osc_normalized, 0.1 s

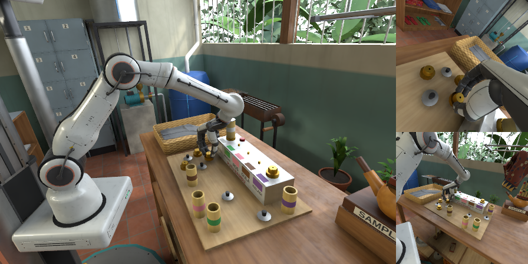R 529 314 56, 0 0 -100, -63 77 0, 23, tips 22 43 176, 33 88 178, 9 87 177, -14 58 86, -30 58 77. Base. Camera 518 -566 568, -3 91 -42, 100 0 -7

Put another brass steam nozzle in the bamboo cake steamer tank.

[0.004, -0.002, 0.119, 0.000, 0.000, 0.000, 0.87, 0.003, 0.012, -0.004, -0.003, -0.011, -0.002, -0.005, -0.010, -0.004, 0.000, 0.002, -0.007, -0.002, 0.002, -0.006, 0.000, 0.000, 0.000]
